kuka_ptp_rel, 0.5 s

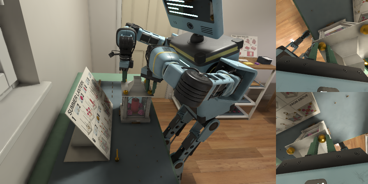R joints 126 25 -96 101 -75 88 -82, 450 -74 1078, -1 0 -100, -38 -92 0, 25. L joints 121 29 -86 123 104 -92 137, 346 78 1078, -1 0 -100, 68 -73 0, 25. Torso joints 462. Base. Camera 668 771 1514, -30 -81 -51, -95 30 8

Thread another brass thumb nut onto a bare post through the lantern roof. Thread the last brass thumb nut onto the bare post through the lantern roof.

R: PTP_REL {A1 2.95, A2 -0.18, A3 -3.85, A4 -0.03, A5 2.24, A6 -3.16, A7 39.79}
R: GRIP(12.5)
L: PTP_REL {A1 -3.23, A2 -0.34, A3 3.25, A4 0.14, A5 -1.60, A6 -2.93, A7 -48.21}
L: GRIP(12.8)
